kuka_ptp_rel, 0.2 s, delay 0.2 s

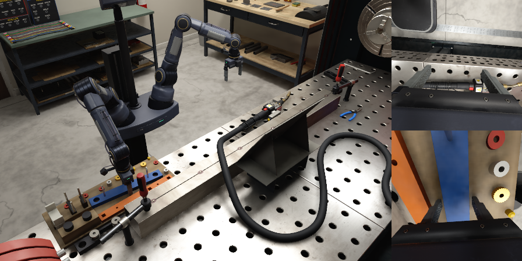R joints 20 45 0 88 -28 46 -83, 468 -360 878, 0 0 -100, -99 13 0, 65. L joints 4 9 -45 89 -8 70 -46, 278 530 1099, 0 0 -100, 0 100 0, 110. Torso joints 558. Base. Camera 1516 -765 1988, -63 50 -59, 64 77 -2

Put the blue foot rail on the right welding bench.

R: PTP_REL {A1 0.02, A2 -0.01, A3 -0.01, A4 0.10, A5 -0.02, A6 -0.15, A7 0.03}
R: GRIP(26.5)
